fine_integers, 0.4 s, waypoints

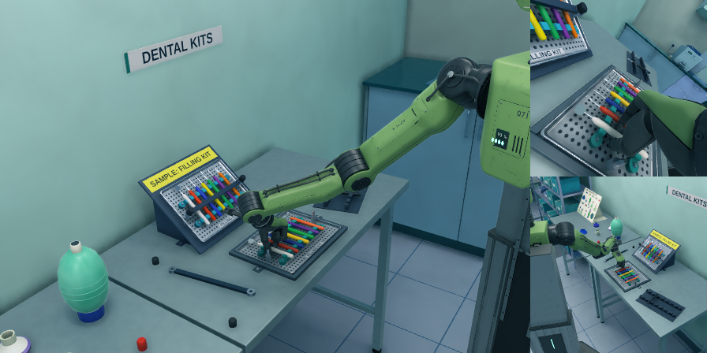R 400 -506 28, -2 1 -100, -91 -41 1, 6, tips 16 32 125, 16 61 125, 6 44 66, -10 42 58. Base. Camera 1079 599 917, -46 -77 -45, -85 53 -4
40024,-50556,2759,-26325,17112,333,587,1555,3192,12453,1578,6125,12545,643,4432,6589,-996,4216,5831,0,0,0

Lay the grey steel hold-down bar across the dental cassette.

40187,-50760,4819,-26421,17180,408,686,1566,3209,12456,1525,6370,12552,642,4389,6714,-997,4165,5936,-4,0,-6
